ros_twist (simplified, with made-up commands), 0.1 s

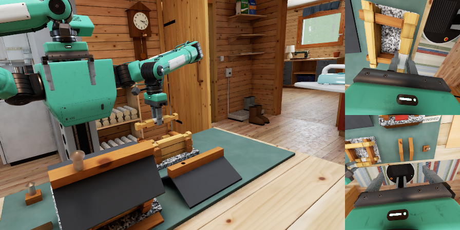R 485 -126 1102, 0 0 -100, 0 -100 0, 110. L 482 172 905, 0 1 -100, -100 9 0, 23. Camera 1182 -295 1151, -76 60 -26, 63 77 -8

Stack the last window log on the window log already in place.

right_twist: {linear: {x: 0.000, y: 0.000, z: 0.000}, angular: {x: 0.00, y: 0.00, z: 0.00}}
right_gripper: {position: 0.110}
left_twist: {linear: {x: 0.008, y: -0.027, z: -0.055}, angular: {x: 0.00, y: 0.00, z: 0.00}}
left_gripper: {position: 0.000}
